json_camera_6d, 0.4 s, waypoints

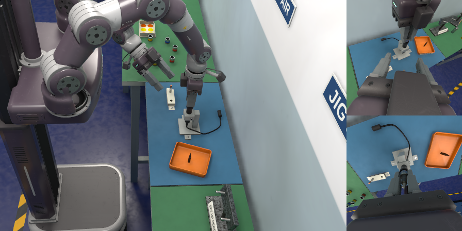R 62 -53 1334, -9 68 73, 2 73 -68, 21. L -31 -125 1344, 65 73 18, -50 60 -62, 70. Base. Camera 1077, 9 -68 -73
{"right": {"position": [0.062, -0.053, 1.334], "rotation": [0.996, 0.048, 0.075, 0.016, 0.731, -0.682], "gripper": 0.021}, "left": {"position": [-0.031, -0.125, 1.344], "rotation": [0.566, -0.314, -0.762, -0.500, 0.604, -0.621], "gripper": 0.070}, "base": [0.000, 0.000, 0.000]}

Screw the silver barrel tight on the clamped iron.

{"right": {"position": [0.062, -0.052, 1.334], "rotation": [0.648, 0.593, -0.478, -0.756, 0.428, -0.494], "gripper": 0.000}, "left": {"position": [-0.031, -0.124, 1.344], "rotation": [0.566, -0.313, -0.763, -0.502, 0.603, -0.620], "gripper": 0.070}, "base": [0.000, 0.000, 0.000]}
